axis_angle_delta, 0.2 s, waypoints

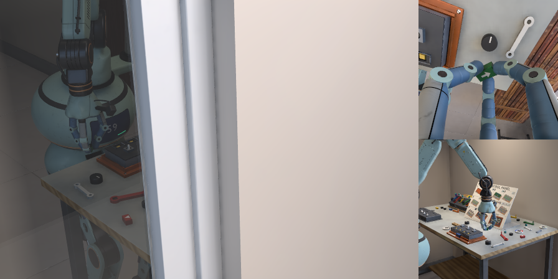R 314 -240 105, 0 0 -100, -20 -98 -1, 16, tips 0 -16 147, 13 8 146, -14 8 147. Base. Camera 1764 -1060 905, -68 58 -44, 66 75 -4

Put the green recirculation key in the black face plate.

position: 0.1 0.0 0.0; rotation: -0.06 0.29 0.96 0.4; gripper: 0.2; thumb: 0.0 0.7 -0.3; index: -0.5 -0.4 -0.3; middle: 0.9 -0.8 -0.5
base: 0.1 0.2 0.0
